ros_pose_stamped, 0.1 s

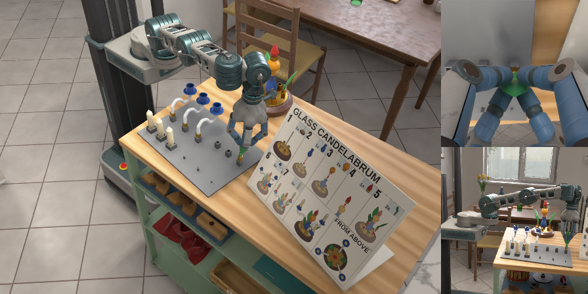R 700 -161 103, -1 -9 -100, 63 -77 7, 13, tips 0 -16 157, 17 0 157, 0 16 157, -16 0 157. Base. Camera 1267 -897 1042, -47 51 -72, 74 67 0
pose: {position: {x: 0.6997, y: -0.1611, z: 0.1030}, orientation: {x: 0.941, y: 0.336, z: -0.021, w: 0.042}}
gripper: {position: 0.0130}
thumb: {thumb_x: 0.0000, thumb_y: -0.0157, thumb_z: 0.1574}
index: {index_x: 0.0168, index_y: 0.0000, index_z: 0.1568}
middle: {middle_x: 0.0000, middle_y: 0.0163, middle_z: 0.1570}
ring: {ring_x: -0.0161, ring_y: 0.0000, ring_z: 0.1570}
base: {forward: 0.0000, left: 0.0000, turn_left: 0.000}

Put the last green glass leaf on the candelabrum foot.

pose: {position: {x: 0.7005, y: -0.1604, z: 0.1069}, orientation: {x: 0.940, y: 0.337, z: -0.021, w: 0.041}}
gripper: {position: 0.0004}
thumb: {thumb_x: 0.0000, thumb_y: -0.0100, thumb_z: 0.1546}
index: {index_x: 0.0088, index_y: 0.0000, index_z: 0.1528}
middle: {middle_x: 0.0000, middle_y: 0.0083, middle_z: 0.1530}
ring: {ring_x: -0.0071, ring_y: 0.0000, ring_z: 0.1532}
